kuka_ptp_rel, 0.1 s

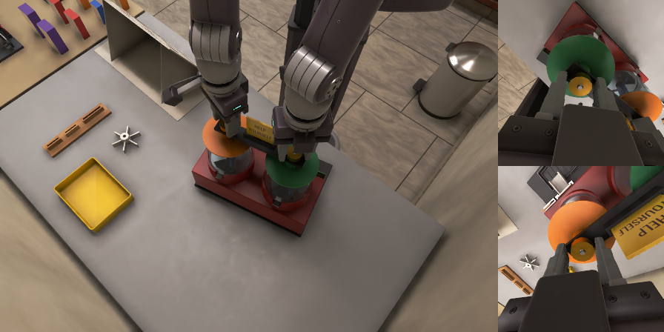R joints -6 36 22 108 1 14 -135, 402 -154 1083, -1 0 -100, 65 76 0, 39. L joints -28 39 29 84 -1 28 48, 432 -5 1083, 0 0 -100, 33 -94 0, 39. Torso joints 958. Base. Camera 756 -4 1667, -42 -12 -90, -27 96 0

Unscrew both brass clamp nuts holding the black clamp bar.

R: PTP_REL {A1 -0.04, A2 -0.36, A3 0.28, A4 0.29, A5 -0.07, A6 -0.48, A7 11.79}
L: PTP_REL {A1 0.04, A2 -0.03, A3 0.04, A4 0.04, A5 0.07, A6 -0.10, A7 -11.75}
